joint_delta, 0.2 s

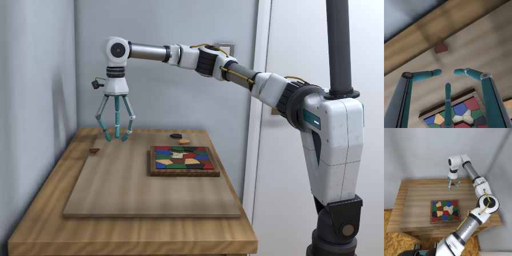R joints 123 54 -107 73 -78 96 -12, 635 -359 76, -1 1 -100, -87 -49 1, 38, tips 0 -26 200, 22 12 199, -22 13 199. Torso joints 214. Base. Camera 550 1040 476, -12 -96 -25, -99 11 4

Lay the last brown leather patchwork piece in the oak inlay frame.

R464428507346494488368501t500500500i500500500m500500500
